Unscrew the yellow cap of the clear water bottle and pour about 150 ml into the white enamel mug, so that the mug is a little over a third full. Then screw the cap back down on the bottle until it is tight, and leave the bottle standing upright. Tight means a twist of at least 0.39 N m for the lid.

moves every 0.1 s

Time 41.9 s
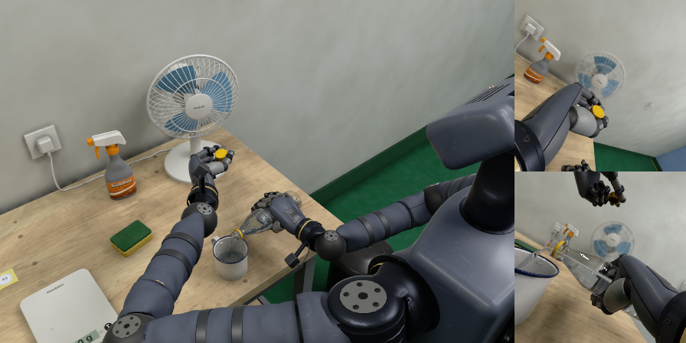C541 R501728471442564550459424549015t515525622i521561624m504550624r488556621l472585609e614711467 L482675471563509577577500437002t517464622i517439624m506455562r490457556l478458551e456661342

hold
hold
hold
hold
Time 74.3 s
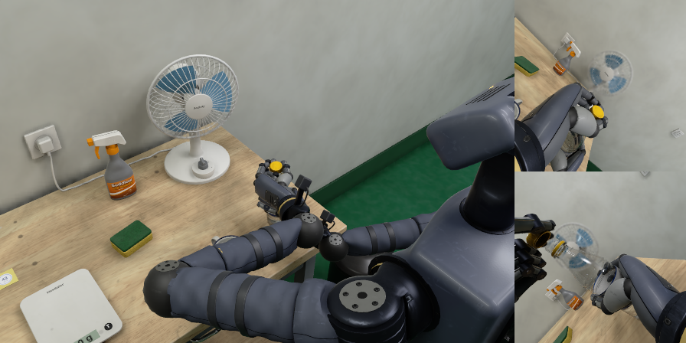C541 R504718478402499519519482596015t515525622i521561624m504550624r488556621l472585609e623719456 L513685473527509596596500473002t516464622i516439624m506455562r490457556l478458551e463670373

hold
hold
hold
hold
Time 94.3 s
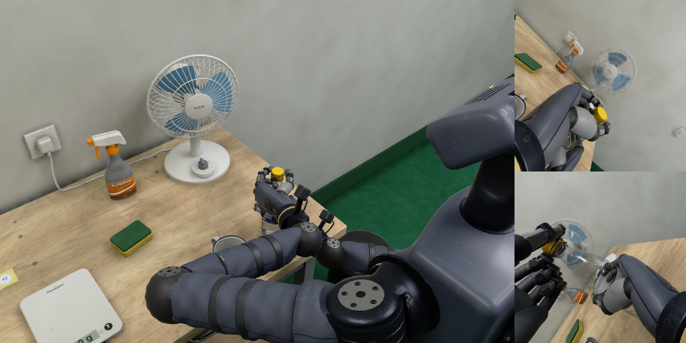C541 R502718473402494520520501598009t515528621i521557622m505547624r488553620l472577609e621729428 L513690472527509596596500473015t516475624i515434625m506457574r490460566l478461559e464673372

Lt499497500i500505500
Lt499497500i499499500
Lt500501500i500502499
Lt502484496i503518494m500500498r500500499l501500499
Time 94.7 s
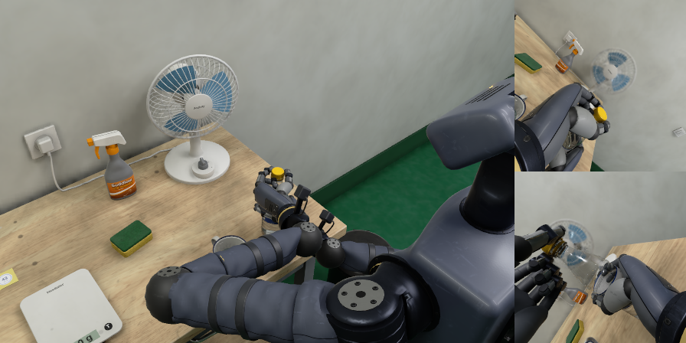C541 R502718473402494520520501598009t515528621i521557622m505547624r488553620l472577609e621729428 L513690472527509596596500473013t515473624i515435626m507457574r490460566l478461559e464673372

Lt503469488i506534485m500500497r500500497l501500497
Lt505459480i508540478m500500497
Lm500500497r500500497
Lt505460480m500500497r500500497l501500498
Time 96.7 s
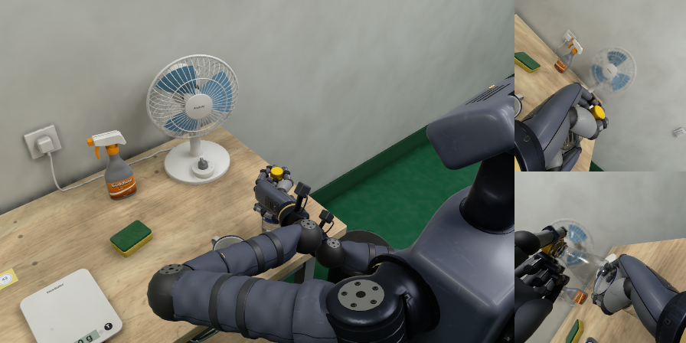C541 R502718473402494520520501598009t515528621i521557623m505547624r488553620l472576609e621729429 L513690474527509596596500473003t516466622i517443623m507454562r490458556l478458551e465673374

hold
L500500499
hold
hold
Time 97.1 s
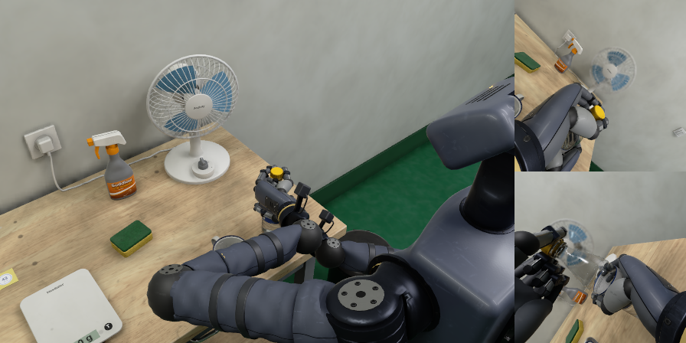C541 R502718473402494520520501598010t515528621i521557623m505547624r488553620l472576609e621729429 L513690474527509596596500473003t516466622i517443623m507454562r490458556l478458551e465674374

Rm499492496r500499500
hold
Rm500493497
Rm502496499r500497499
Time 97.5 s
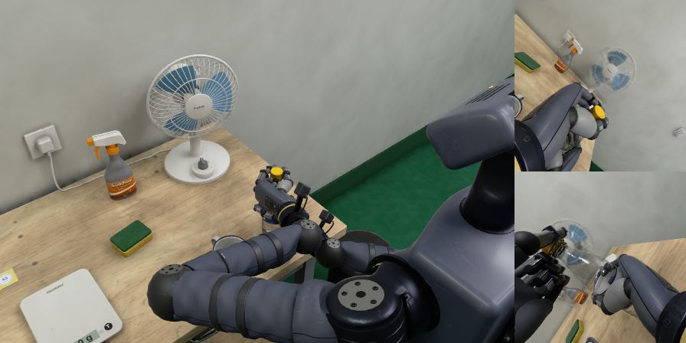C541 R502718473402494520520500598009t515528621i521557623m503547623r488553620l472576609e621729428 L513691474527509596596500473003t516466622i517443623m507454562r490458556l478458551e465674374

R500500500499498500500 L500500499500502500500t506465482i507534480r500499500
R500500499499493500500m501494497 L500500499500506500500
R500499498500488500500 L500499499500511500500
R500499496500482500500 L500499499500517500500e488484479
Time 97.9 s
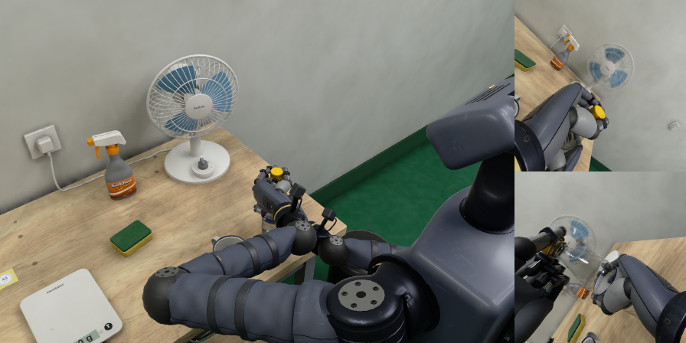C541 R501718472401494511511500599009t515528621i521557623m503547624r488553620l472576609e624729432 L513691474535509593594500465003t516466622i516443623m507454562r490457556l478458551e463672370

R500499495499476500500 L500499500501524500500
R501500494499470500500 L500499500501530500500
R501500494499470499500 L499499499500530500500
R502500496499478499500 L499499498499521500500
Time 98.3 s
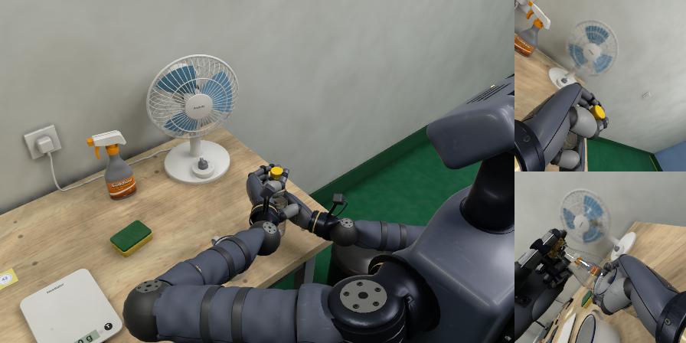C541 R501718468404494473473500596009t515528621i521557623m503547624r488553620l472576609e632724446 L514690473567508574574500432002t517466622i516442623m507454562r490457556l478458551e458666359

R502501497499486500500 L500500498499513500500
R502501498499489500500 L501500498500510500500
R501501498499490499500 L501499498501510500500
R501501499499491499500 L500499499500509500500
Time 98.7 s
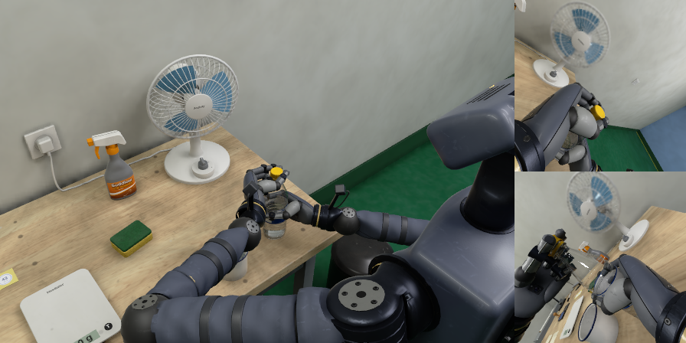C541 R502718466410494456456501590009t515528621i521557623m503547624r488553620l472576609e633723447 L515690472579508561561500421002t517466622i516442623m507454562r490457556l478458551e458670355

R501501500499491499500 L503498500500510500500
R501501499499490500500 L504497500500510500500
R502501499499489500500 L502499500500509501500e524557489
R501502497499488499500i499487495l500499500 L499500499500510501500e532562493
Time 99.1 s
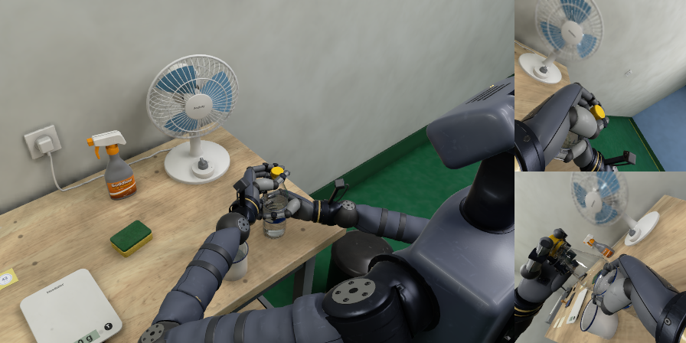C541 R503718465417494445445500584009t515528621i521557623m503547624r488553620l472576609e632724446 L515691472586509550550500414001t518465622i516443623m507454560r490457556l478458551e464686351

R501502498499488499500 L497500498500511500500
R502500499499487500500 L498499499500512500500
R502500499499487500500 L500499500500512500500
R502500498499487499500 L501499499500512500500t502467483i507532481
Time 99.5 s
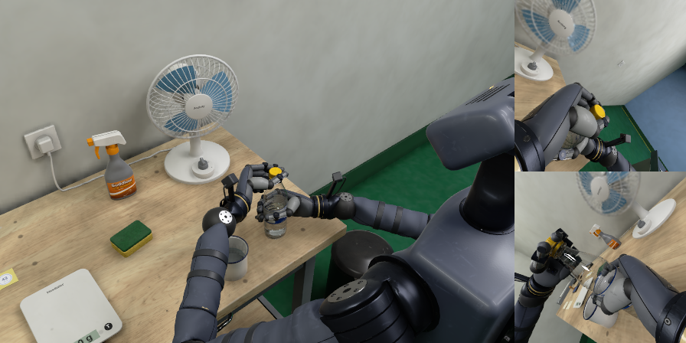C541 R504718464426494432432500574009t515528621i521557622m503547624r488552620l472575609e630723449 L515691472593509536536500407000t519465622i517444623m507455559r490457556l478458551e472699353

R503501498499482499500 L501499499500517500500e511508520
R505501497499472500500 L501499500500526500500t501470485i506528485
R506501497498468500500 L500498501500531500500t499476489i504522490m500500504l500500499
R506501499498470499500 L499498501500529500500i504520491
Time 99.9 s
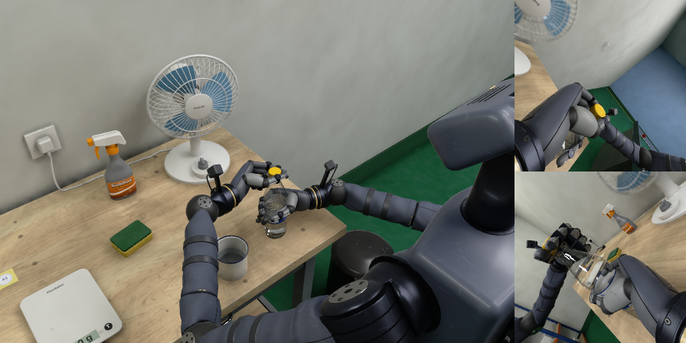C541 R506718461452494412412500548009t516528621i521557622m503547623r488552620l472575609e622718457 L515691471600508505505500400000t521464622i517448622m506455558r490457556l478458551e477700365

R506502498499474499500 L499497499500524500500t498473487i505522489
R505501498499480500500t502534486 L500497498500519501500t499470485i505525486
R504501497499487500500 L501497497501513501500t500468483i506527484
R503502498499493500500 L501497498
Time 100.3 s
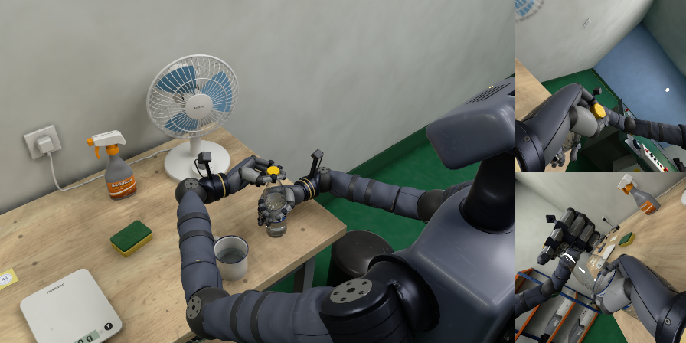C541 R509717461477494403403501523009t517528621i521558622m503547623r488552620l472575609e612713463 L515691469598508479479500402000t520463622i517449621m506455558r490457556l478458550e479695378

R502502499499496500500 L501498499500503501500t499470485i505524487
hold
Lt500468483i506525485
hold
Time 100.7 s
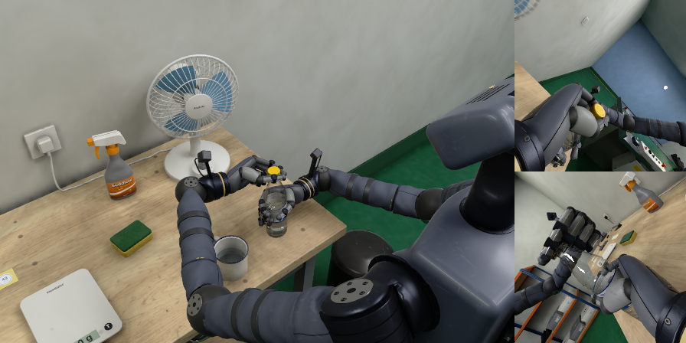C541 R509717461478494403402501522009t517528621i521558622m503547623r488552620l472575609e611712464 L515691469597508478478500402000t519463622i517448621m506455558r490457556l478458550e479695379

hold
hold
Rt501534486i500486496m502494497r501498499
hold
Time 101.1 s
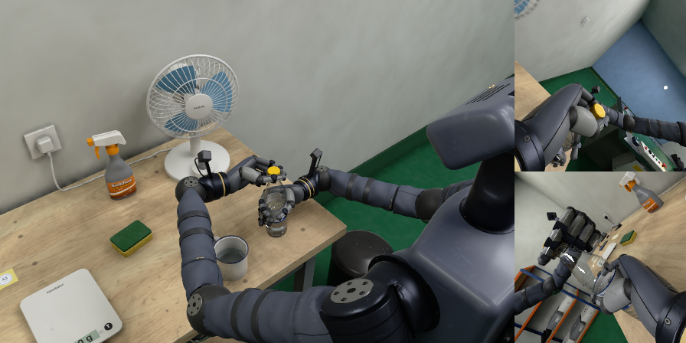C541 R509717461478494403402501522009t517528621i521558623m503547623r488552620l472575609e611712464 L515691469597508478478500402000t519463622i517449621m506455558r490457556l478458550e479695379

hold
hold
hold
hold
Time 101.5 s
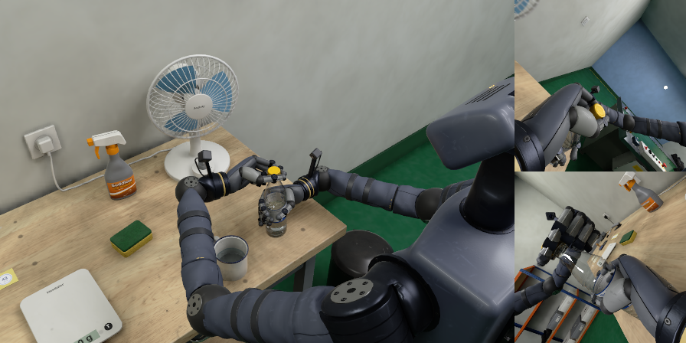C541 R509718461479494402402502521010t517528621i522559623m505547623r489552619l472575609e611712464 L515691469597508478478500402000t519463622i517449621m507455558r490457556l478458550e479695379

Lt499468482i505525486
Rt500534487r500499500
hold
hold
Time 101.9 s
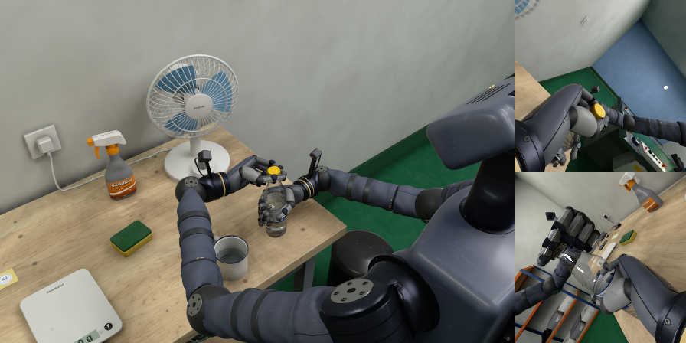C541 R509718461479494402402502521010t516528622i522559623m505547623r488552620l472575609e611712464 L515691469597508478478500402000t519463622i517449621m507455558r490457556l478458550e479695379

hold
hold
hold
hold
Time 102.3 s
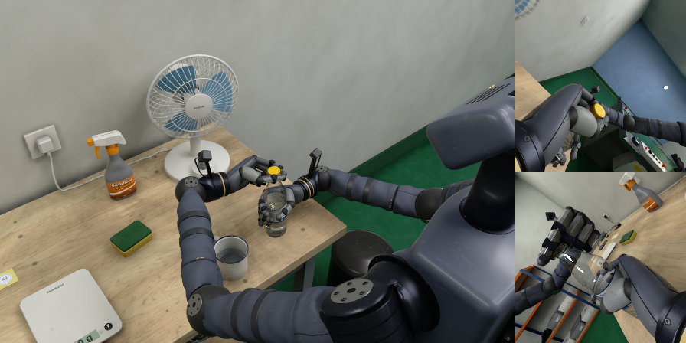C541 R509718461479494402402502521010t516528621i522559623m505547623r488552620l472575609e611712464 L515691469597508478478500402000t518463622i517449621m507455558r490457556l478458550e479695379

hold
hold
hold
hold
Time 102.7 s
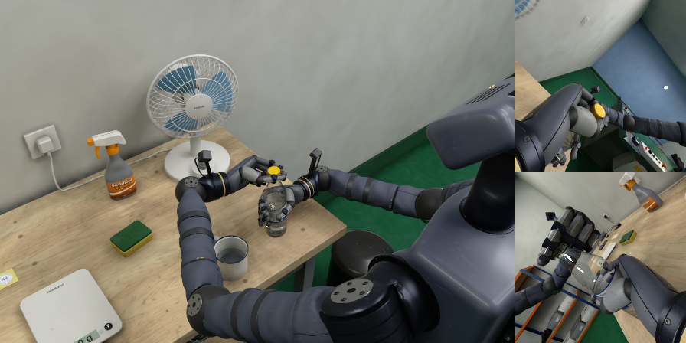C541 R509718461479494402402502521010t516528621i522559623m505547623r488552620l472575609e611712464 L515691469597508478478500402000t518463622i517449621m507455558r490457556l478458550e479695379

Rt499534487m500495498r500497499l501499500
hold
hold
hold
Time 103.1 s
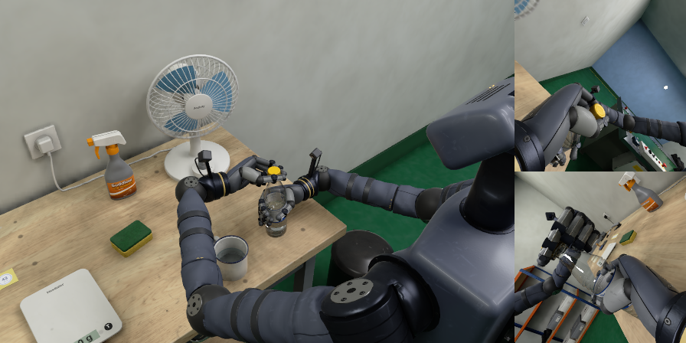C541 R509718461479494402402502521010t516528621i522559623m505547624r488552620l473575609e611712464 L515691469597508478478500402000t518463622i517449621m507455558r490457556l478458550e479695379

hold
Lt500467482i505524487
hold
hold
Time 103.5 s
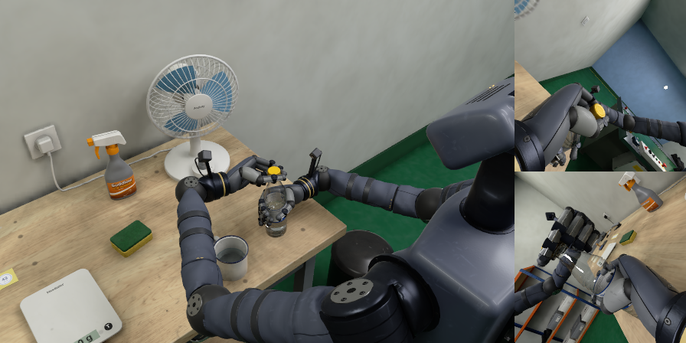C541 R509718461479494402402502521010t516528621i522559623m505547624r488552620l473575609e611712464 L515691469597508478478500402000t518463622i517448622m507455558r490457556l478458550e479695379

hold
hold
hold
hold
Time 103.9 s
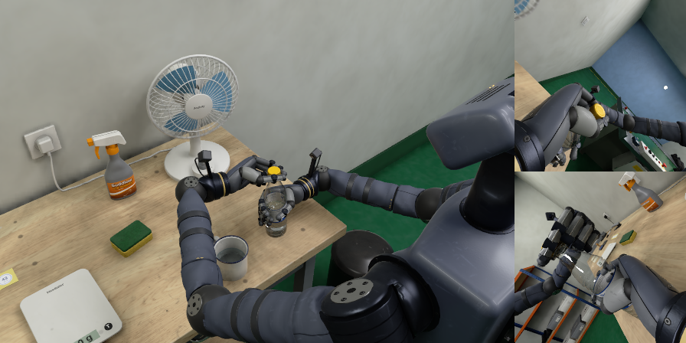C541 R509718461479494402402502521010t516528621i522559623m505547624r488552620l473575609e611712464 L515691469597508478478500402000t518463622i517448622m507455558r490457556l478458550e479695379

hold
hold
hold
hold
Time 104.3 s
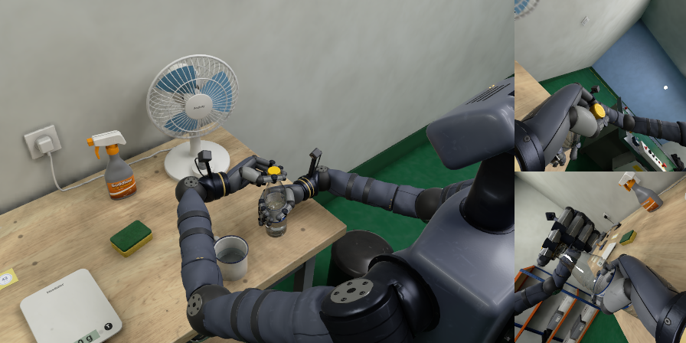C541 R509718461479494402402502521010t516528621i522559623m505547624r488552620l473575609e611712464 L515691469597508478478500402000t518463622i517448622m507455558r490457556l478458550e479695379

hold
hold
hold
Lt499467481
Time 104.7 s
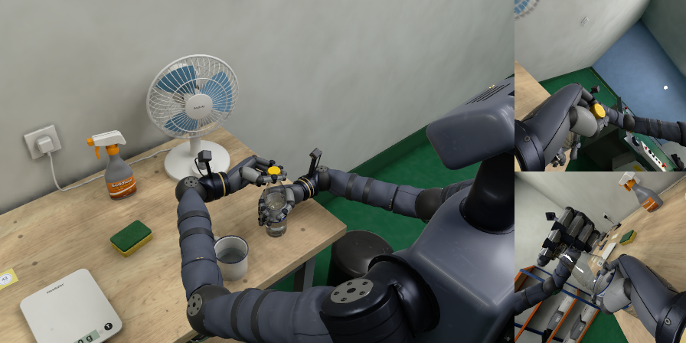C541 R509718461479494402402502521010t516528621i522559623m505547624r488552620l473575609e611712464 L515691469597508478478500402000t518463622i517448622m507455558r490457556l478458550e479695379

hold
hold
hold
hold
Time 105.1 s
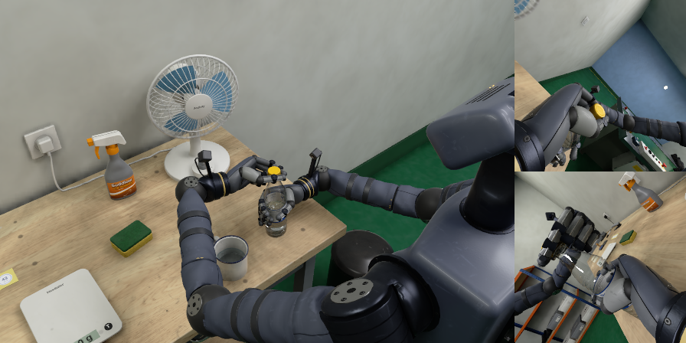C541 R509718461479494402402502521010t516528621i522559623m505547624r488552620l473575609e611712464 L515691469597508478478500402000t518463622i517448622m507455558r490457556l478458550e479695379

hold
hold
hold
hold
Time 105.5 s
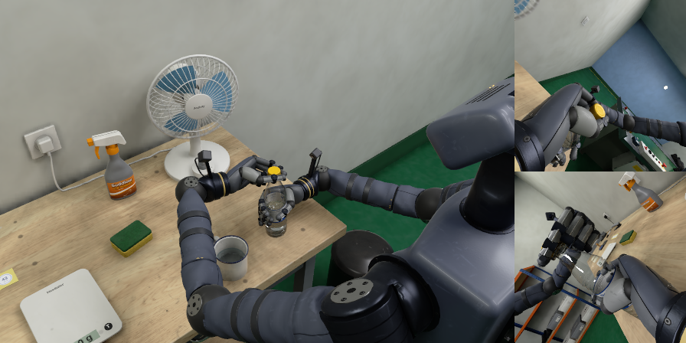C541 R509718461479494402402502521010t516528621i522559623m505547624r488552620l473575609e611712464 L515691469597508478478500402000t518463622i517448622m507455558r490457556l478458550e479695379

hold
hold
hold
hold
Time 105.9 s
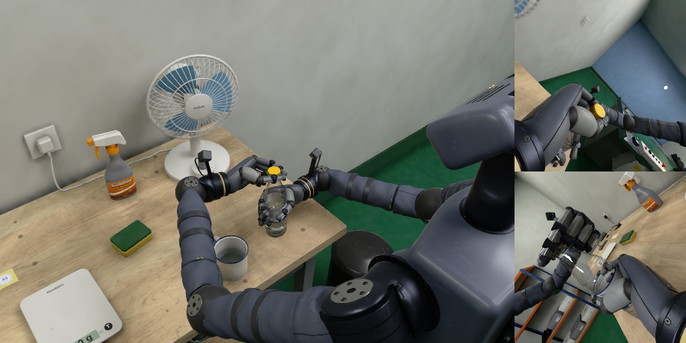C541 R509718461479494402402502521010t516528621i522559623m505547624r488552620l473575609e611712464 L515691469597508478478500402000t518463622i517448622m507455558r490457556l478458550e479695379

hold
hold
hold
hold
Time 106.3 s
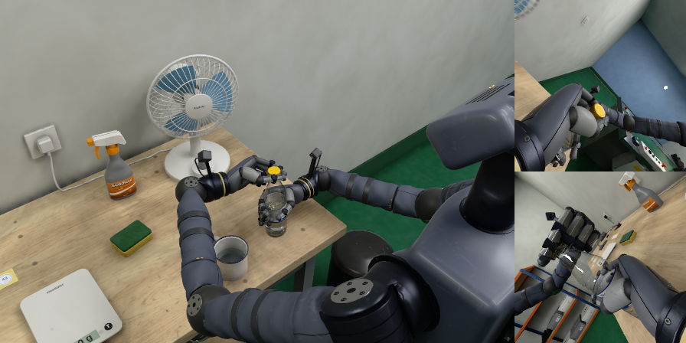C541 R509718461479494402402502521010t516528621i522559623m505547624r488552620l473575609e611712464 L515691469597508478478500402000t518463622i517448622m507455558r490457556l478458550e479695379

hold
hold
hold
hold
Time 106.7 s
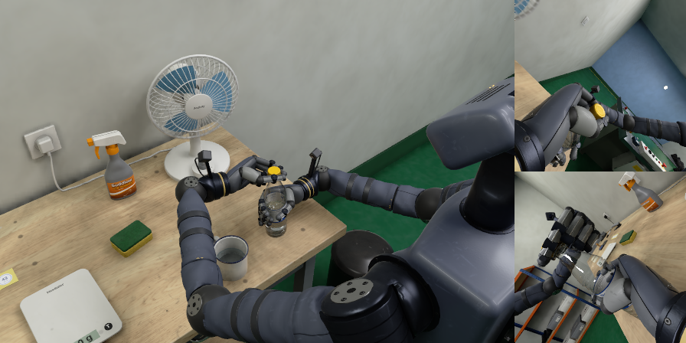C541 R509718461479494402402502521010t516528621i522559623m505547624r488552620l473575609e611712464 L515691469597508478478500402000t518463622i517448622m507455558r490457556l478458550e479695379

Lt499466480i505524487
L499498500t499480491i503514494m500500502
Lt500498500i500502500m500500501
Rt501534487i498484495r500497498l499500500 L498497500t500501500i499499500
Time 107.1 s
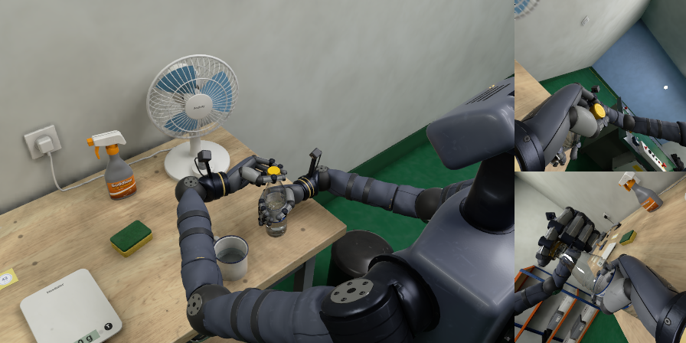C541 R509717461479494402402502521010t516528621i522559623m505547624r488552620l473575609e611712464 L515691469597508478478500402000t518465622i521448622m506455558r490457556l478458550e479695379

L497497501t500502500i496498500
L495498501t500502499i499498499
L494498501t499507500i498493500m500501502r500501502l500501501
Ri499483494r500500501 L494498501t498518501i498478502m500502507r500503503l500501503
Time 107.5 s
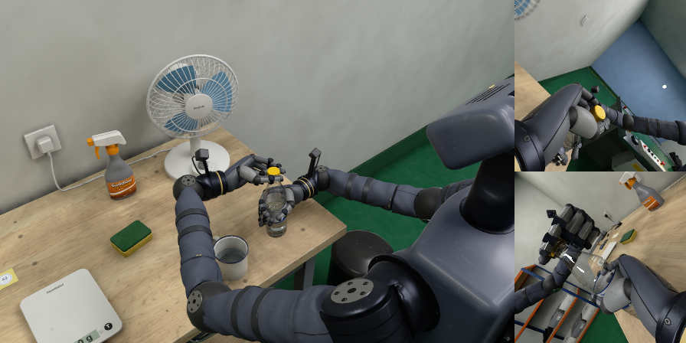C541 R509718461480494402402502520009t515528621i522559624m505547624r488551618l472575609e611712464 L513690470597508477477500403006t518470622i517441623m506455559r490457556l478458551e479694380

L495500501t498520502i498475502m500500510r500502506l501502506
R500500499500503501500 L497501500500498501500i499476501m500501507r500500505l501501504
R499499500500508501500i497486495m499496498r501497499 L499500499500493501500t499505501i500493501m500500506r500500504l501502504
R498499500501514501500 L500500498500486500500t499499500i500502500m500500506l501501503
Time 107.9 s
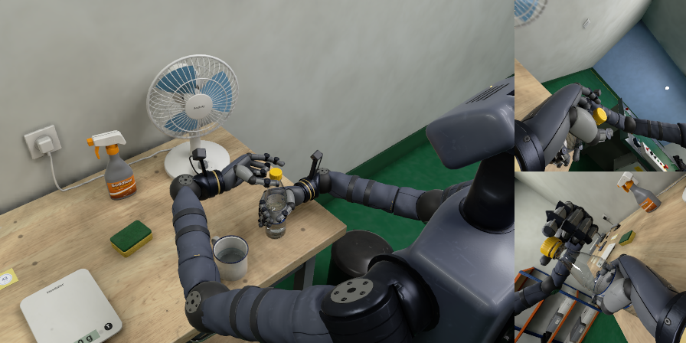C541 R509718461475493403403502525009t514528621i522557623m505547624r488552620l472575609e613714462 L512690470598509481481500402038t515489624i515415625m506457569r490459562l478460556e478694378

R496499500501520500500 L501500497500480500500r500500502l501501503
R495500501500526500500 L501500496499474500500t500498500r500500502
R494499503500533500500 L501500495499468500500i500501500r500500502l500500502e491511445
R495499504500535500500i500485495m501496499r500498499l501499500 L502500495500466500500e489502447
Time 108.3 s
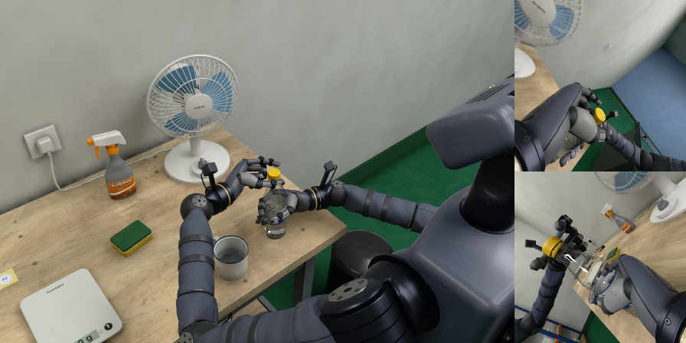C541 R505719463441494419419501559009t513528621i520558623m503547623r489551620l472575609e625721453 L512690471598509518519499402033t515486624i515420625m506456574r490459565l479461559e475700359

R497498504500531500500 L502499496501469500500r500501501
R498499504500524500500e514506485 L501499497501476500500
R498500503500516500500e508502494 L500498499501485499500e482476488
R498500503500510500500 L501498499501492499500e492489495
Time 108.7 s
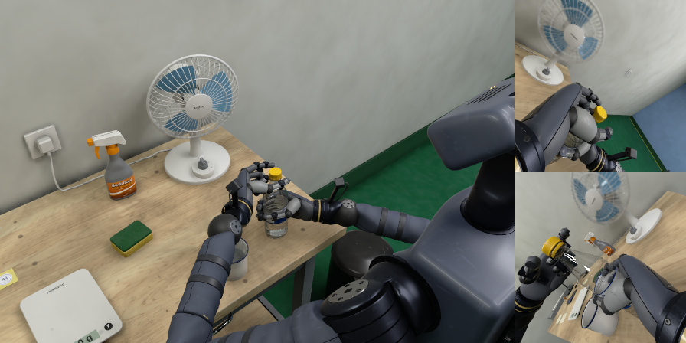C541 R503718465416494446446501584009t513528621i520558623m504547624r488551619l473575609e632724445 L512690470585509552552500414032t515486624i515420625m506456574r490460566l478461560e468693347

R499500501500507500500t505533487m501494497 L501499500500494500500e503505496
L500500499500495500500e505508497
Le503504499
hold
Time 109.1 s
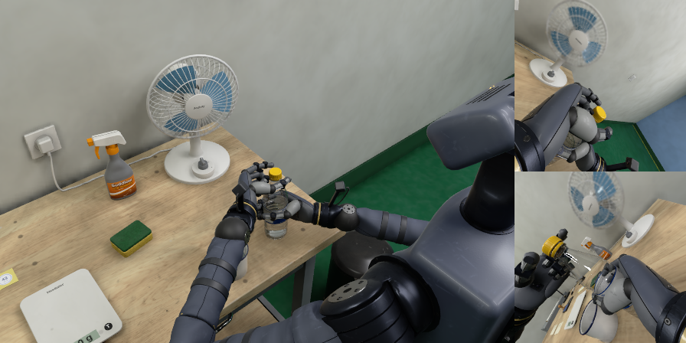C541 R503718466413493451451501587009t514528621i520558623m505547624r488551619l473575609e632724445 L512690470582509557557500418032t515486624i515420625m506456574r490460566l478461560e469695345

R499500501500501499500
L500500501
hold
R501500499
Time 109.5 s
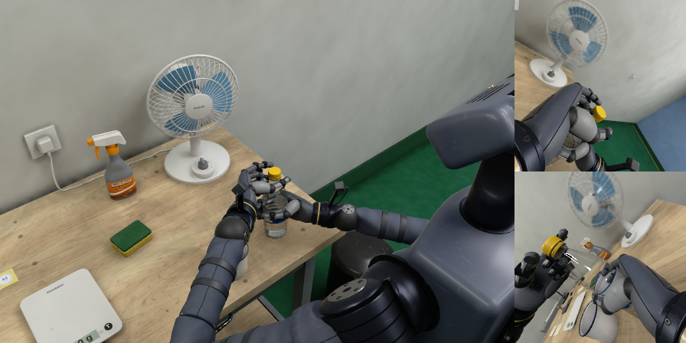C541 R502718466412494452452501588009t514528621i520558623m505547624r488551619l473575609e632724446 L512690471582509557557500418032t515486624i515420625m506456574r490460566l478461560e469695346

Rm500495498r500499500l499500500
hold
R501500499
hold
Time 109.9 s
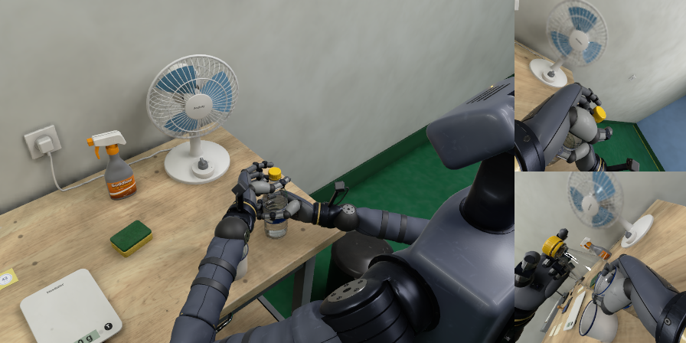C541 R503718466413494452452501588009t514528621i520558623m504547624r488552620l472575609e633724446 L512690470582509557557500418032t515486624i515420625m506456574r490460566l478461560e469695346

hold
hold
hold
hold
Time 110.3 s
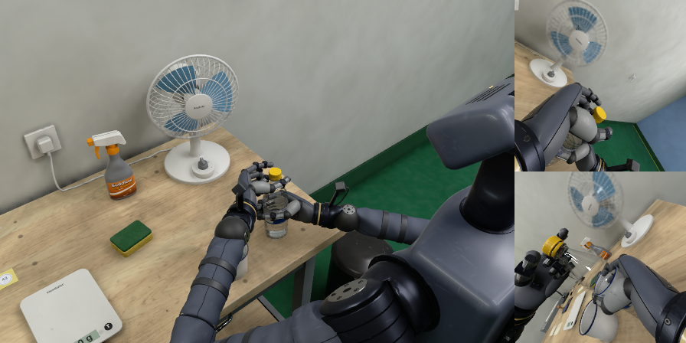C541 R503718466413494452452501588009t514528621i520558623m504547624r488552620l472575609e633724446 L512690470582509557557500418032t515486624i515420625m506456574r490460566l478461560e469695346

hold
hold
hold
hold
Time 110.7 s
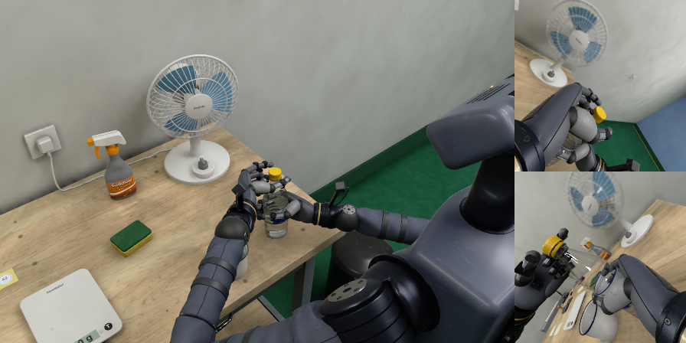C541 R503718466413494452452501588009t514528621i520558623m504547624r488552620l472575609e633724446 L512690470582509557557500418032t515486624i515420625m506456574r490460566l478461560e469695346

hold
hold
hold
hold
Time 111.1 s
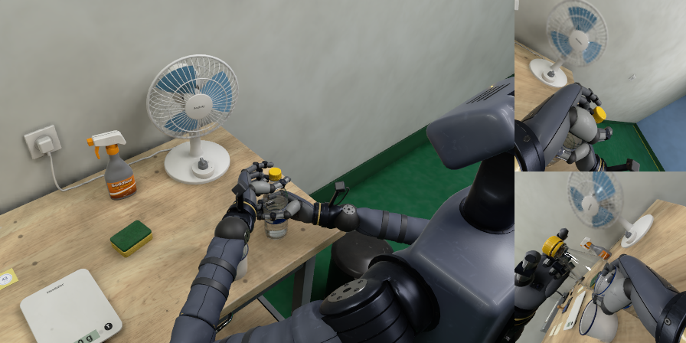C541 R503718466413494452452501588009t514528621i520558623m504547624r488552620l472575609e633724446 L512690470582509557557500418032t515486624i515420625m506456574r490460566l478461560e469695346

hold
hold
hold
Rt505533488m501495497l501499500
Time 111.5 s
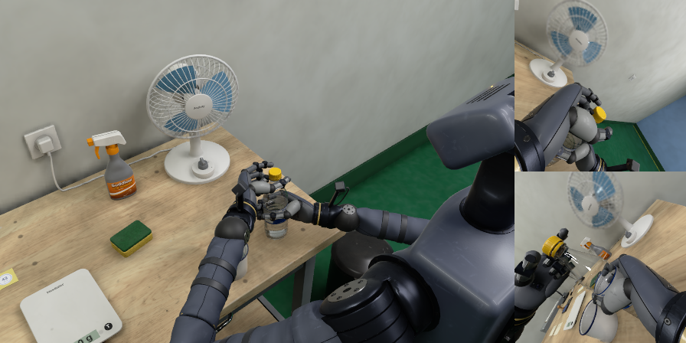C541 R503718466413494452452501588009t514528621i520558623m504547624r488552620l472575609e633724446 L512690470582509557557500418032t515486624i515420625m506456574r490460566l478461560e469695346

hold
hold
hold
hold
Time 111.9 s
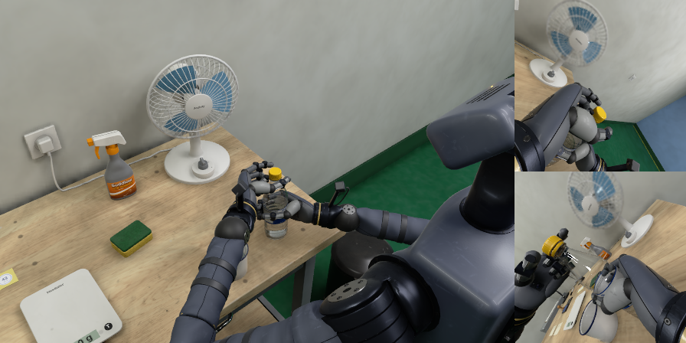C541 R503718466413494452452501588009t515528621i520558623m505546623r488552620l472574609e633724446 L512690470582509557557500418032t515486624i515420625m506456574r490460566l478461560e469695346

hold
hold
hold
hold
